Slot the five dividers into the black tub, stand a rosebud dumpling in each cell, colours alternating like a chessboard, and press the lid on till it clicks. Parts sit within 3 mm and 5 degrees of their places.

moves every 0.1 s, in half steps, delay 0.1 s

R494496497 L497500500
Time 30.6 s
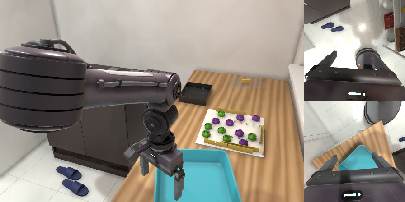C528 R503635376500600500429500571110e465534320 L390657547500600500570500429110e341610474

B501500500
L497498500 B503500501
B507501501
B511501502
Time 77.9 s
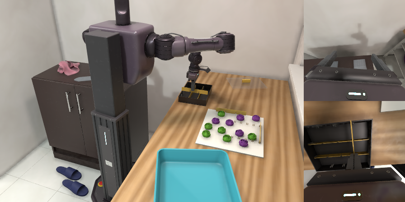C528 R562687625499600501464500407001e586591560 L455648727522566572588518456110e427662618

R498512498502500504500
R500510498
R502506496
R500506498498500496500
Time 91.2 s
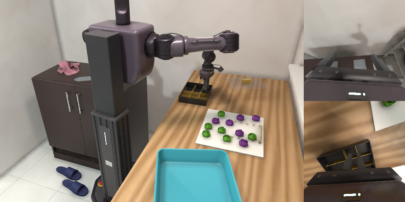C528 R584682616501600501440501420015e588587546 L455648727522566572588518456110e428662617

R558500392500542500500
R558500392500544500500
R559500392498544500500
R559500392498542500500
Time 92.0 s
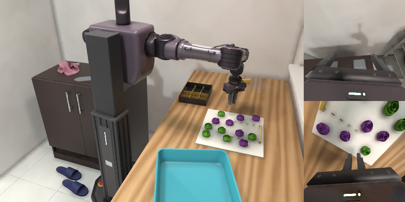C528 R611683567500600501403500475015e577591505 L455648727522566572588518456110e428662617

R558498394500544500500
R558498392498542500500
R557502392498542500500
R556504396498542498500
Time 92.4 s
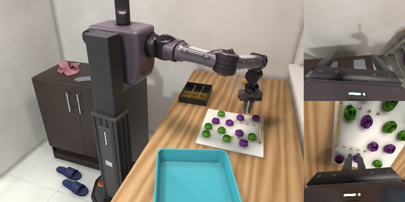C528 R625683543499600501400499509015e571593497 L455648727522566572588518456110e428662618

R551510405498538498500
R533526437500524498500
R515538474500510498500
R503526492
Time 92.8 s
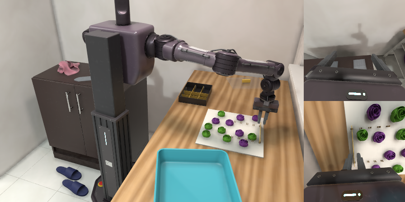C528 R636687523500600501406500535015e571593497 L455648726522566572588518456110e428662618

hold
hold
hold
hold
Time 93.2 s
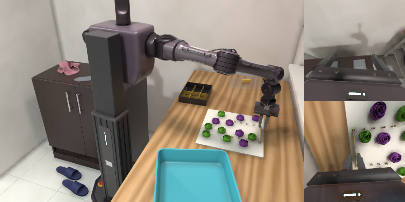C528 R637690522500600500407500536015e572593498 L455648727522566572588518456110e428662618

R498498500
hold
R498498500500502500500
hold
hold
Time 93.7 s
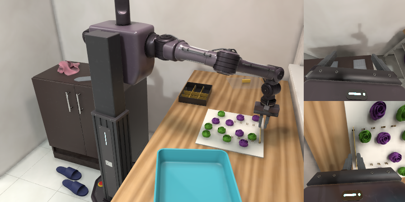C528 R637690522500600500407500537015e572593498 L455648727522566572588518456110e428662618

hold
hold
R496496500
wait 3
R494508501
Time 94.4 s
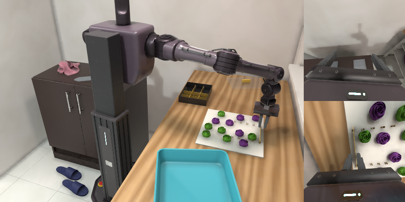C528 R636690522500600500407500537015e572593498 L455648727522566572588518456110e428662618

R490520503
R490524501
R496524500
R498522498
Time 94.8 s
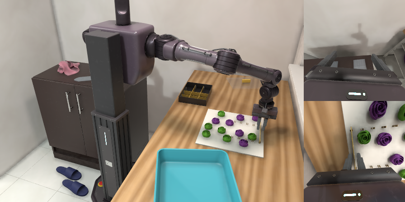C528 R635695523500600500407500537015e572593498 L455648727522566572588518456110e428662618

R498518498
R496510500
hold
hold
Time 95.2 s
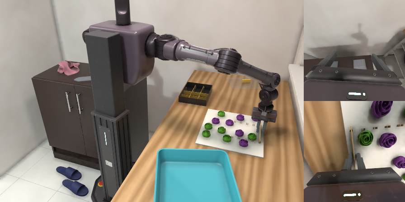C528 R635699523500600500407500537015e574593500 L455648727522566572588518456110e428662618

R498498498500500500485
hold
hold
hold
hold
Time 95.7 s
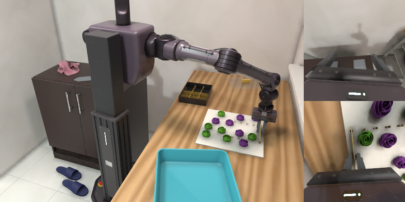C528 R635699522500600500407500537008e574593500 L455648727522566572588518456110e428662618

hold
hold
hold
R496468502
R493438505500498500500
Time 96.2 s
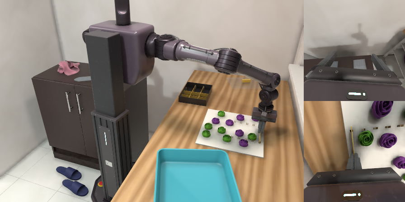C528 R636699522500600500407500537001e574593500 L455648727522566572588518456110e428662618

R483424524500492500500
R472426549500482500500
R461454582500470500500
R449484609500462500500
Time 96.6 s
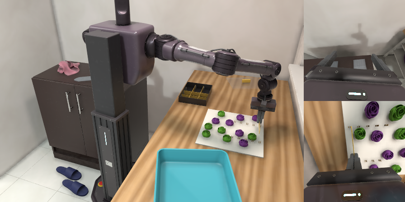C528 R632684528501600500405500530001e570592495 L455648726522566572588518456110e428662618

R442498618500460502500
R442500618500458500500
R441498616500458500500
R441498616500458500500
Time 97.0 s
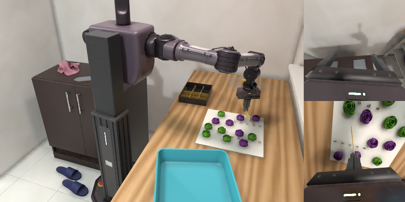C528 R621682553501600500400501499001e574591501 L455648727522566572588518456110e428662618

R443498616500458500500
R443500616500458500500
R443500616500458500500
R443498616502460500500e532494594 Le498500502
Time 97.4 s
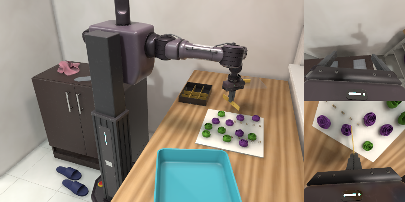C528 R609683580501600500406500467001e582591515 L455648727522566572588518456110e428662618

R443498616502460500500e525490601
R445496617500458500500
R443498614500458500500
R443498614500460500500
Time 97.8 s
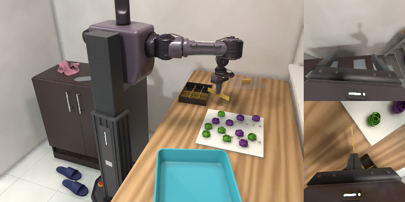C528 R596683606500600500421500439001e588590537 L455648727522566572588518456110e427662618

R441498614500460500500e491492620
R441498616502458500500e478488620
R445498615502460500500e466494619
R448500605500464500500e457494614
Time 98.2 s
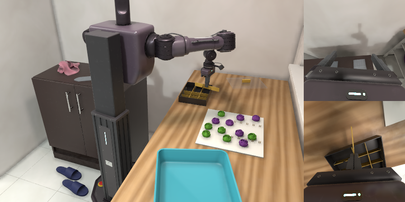C528 R584683632500600500445500417001e586589563 L455648727522566572588518456110e427663618

R461512576500472498500e460496588
R477520544502484498500e472500553
R490514515502494500500e489504523
R498504502502498500500
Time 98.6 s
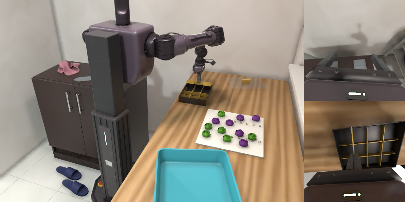C528 R575686650500600500464500407001e578588582 L455648727522566572588518456110e427663618

hold
hold
hold
hold
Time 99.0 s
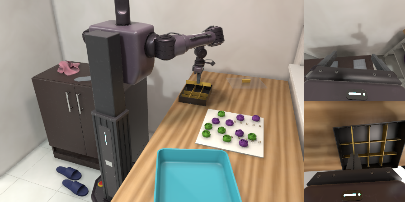C528 R575686651500600500464500407001e578588582 L455648727522566572588518456110e427663618

hold
R500500496
hold
R500498496
hold
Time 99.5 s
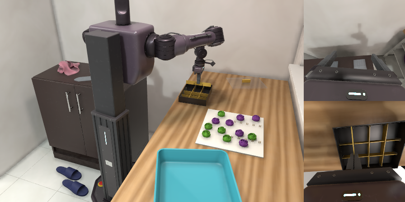C528 R575687651500600500464500407001e578588582 L455648727522566572588518456110e427663618

hold
hold
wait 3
R498504500502500504500
R498510500503500506500
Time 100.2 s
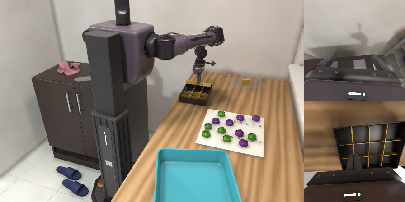C528 R575687651500600501464500407001e578588582 L455648727522566572588518456110e427663618

R498512498501500506500
R498512498502500504500
R500508498
R502504496
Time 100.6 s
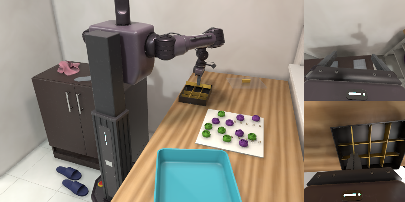C528 R575690651496600502464500407001e578590581 L455648727522566572588518456110e427663618

R500506496498500496500
R498510498497500494500
R498516498499500494500
R498520498498500496500
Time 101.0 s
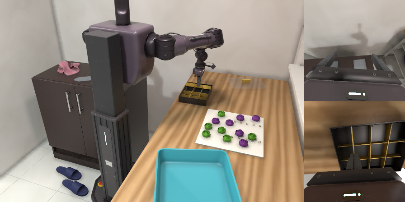C528 R575692651499600501464500407001e578591582 L455648727522566572588518456110e427663618

R498524498
R498524500
R498520500
R498518498
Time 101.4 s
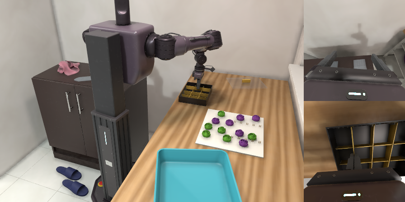C528 R575697651500600500464500407001e576594584 L455648727522566572588518456110e427663618

R498514498
R498506498
R498502498
hold
hold
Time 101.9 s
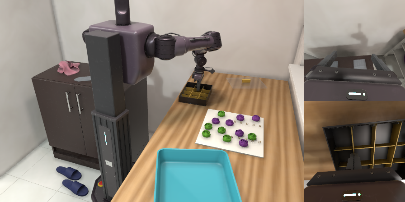C528 R575700651500600500464500407001e576595585 L455648727522566572588518456110e427663618

R498502498500500500514
hold
hold
hold
hold
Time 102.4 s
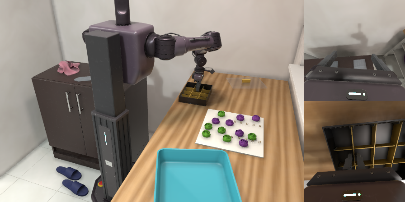C528 R575700651500600500464500407015e576596585 L455648727522566572588518456110e427663618

R498496498
hold
hold
hold
R498472498
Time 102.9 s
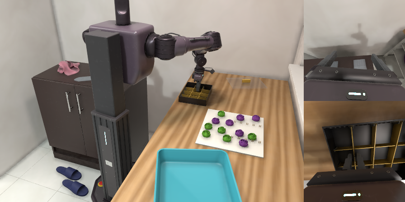C528 R575700651500600500464500407015e576596585 L455648727522566572588518456110e427663618

R498442496500500498539
R500422484500496498500
R502420464500492500500e523454460
R506446428500484500500e532462433
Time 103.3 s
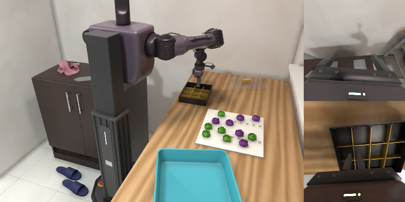C528 R575689649501600500466500406019e578590581 L455648727522566572588518456110e427663618

R510478392498476500500e537480408
R514496377498472502500e532490397
R512500377500472502500
R512500379500474500500
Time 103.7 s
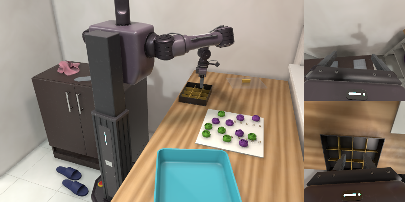C528 R578682628500600500482500402054e586584561 L455648727522566572588518456110e427663618

R512502377498472500500
R510502378498472500500
R510500378500472500500
R510500376500472500500
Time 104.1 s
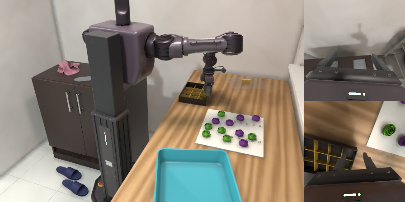C528 R580683604500600500500500400054e587586533 L455648727522566572588518456110e427663618

R512500377498474500500
R510502378498474500500
R507502382500472500500e432516392
R509508386500474500500e430496410
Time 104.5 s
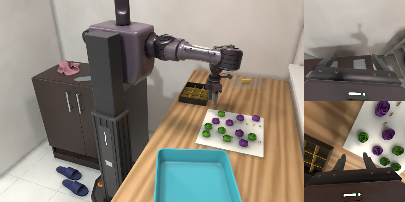C528 R583683577500600500521500402054e576593504 L455648726522566572588518456110e427663618

R510518396498476500500e441478431
R507532434498484500500e471480469
R503540470
R501526490500498498500
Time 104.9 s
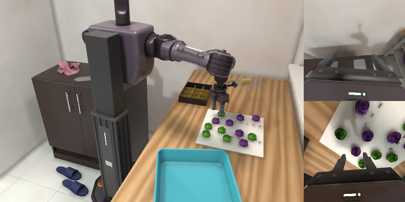C528 R586687553500600500540500408054e563590488 L455648726522566572588518456110e427662618

R498506498
hold
hold
hold
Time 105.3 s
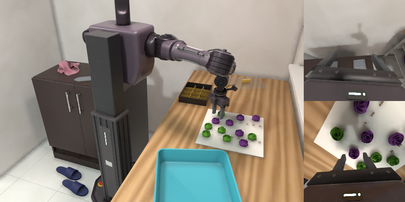C528 R586691552500600500541500409054e563590488 L455648727522566572588518456110e427662618

hold
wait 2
R496498502
hold
hold
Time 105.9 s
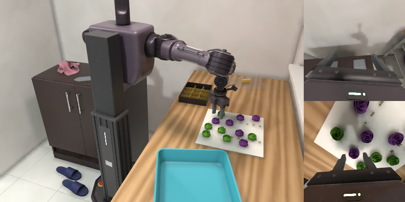C528 R586691552501600500541500409054e563590488 L455648727522566572588518456110e427662618

hold
R496518502
R494536501500500500497
R496538502
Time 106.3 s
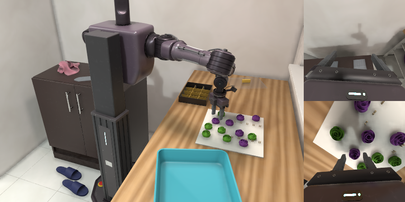C528 R585694552500600500541500409054e564590489 L455648727522566572588518456110e427662618

R496532500500500500496
R496518500
R498504498500500500497
hold
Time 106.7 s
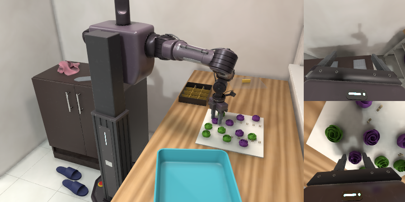C528 R585700552500600500541500409047e567590492 L455648727522566572588518456110e427662618

R498498500500500500497
hold
R496498500500500498497
hold
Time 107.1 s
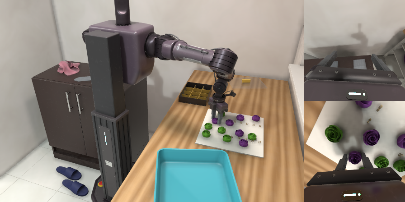C528 R585700552500600500541500409041e568590492 L455648727522566572588518456110e427662618

R498498500500500500497
hold
hold
hold
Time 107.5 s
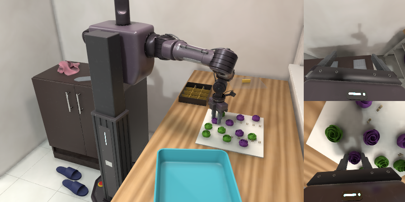C528 R585700552500600500541500409039e567590492 L455648727522566572588518456110e427662618

R498498500500500500497
R498498500500500500496
R498498500500500500509
R496498498500500500497
hold
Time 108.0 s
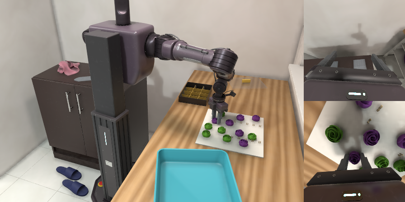C528 R585700552500600500541500409036e568590493 L455648727522566572588518456110e427662618

hold
R498498500
hold
hold
R498474500
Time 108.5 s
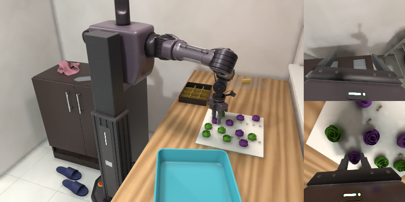C528 R585700552500600500541500409035e568590492 L455648727522566572588518456110e427662618

R498448502
R495428511500492500500e484506482
R493420525500480500500e496502498 Le502500500
R490444555500460500500e533496532
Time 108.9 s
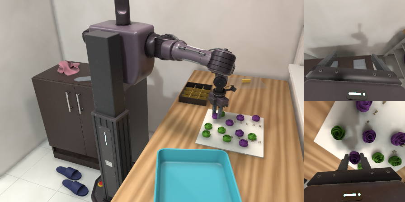C528 R585692553500600500542500409035e564590489 L455648727522566572588518456110e427662618

R484476585500440500500
R483492601500432500500
R483498599500432500500
R481500596500432500500
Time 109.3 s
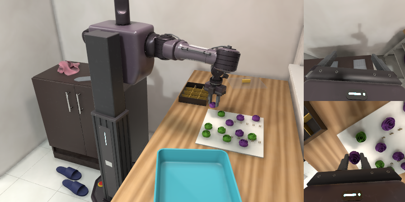C528 R582683570500600500575500434035e574590501 L455648727522566572588518456110e428662618

R481498596500430498500
R481498596500430498500
R483500597500432500500
R483500597500434500500e523498603
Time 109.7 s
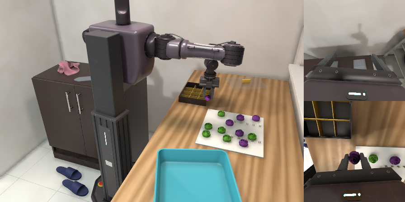C528 R579683592500600500598500483035e585592522 L455648727522566572588518456110e427662618

R482500589502438500500
R489510565502454500500
R492522535500472500500
R494516513
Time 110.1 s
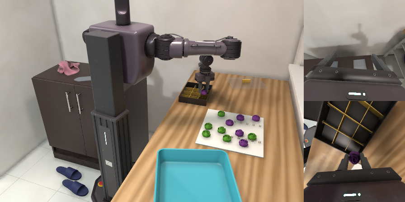C528 R576684611500600500596500528035e588592542 L455648727522566572588518456110e427663618

hold
R498498498502500498500
hold
R498498500500500500500
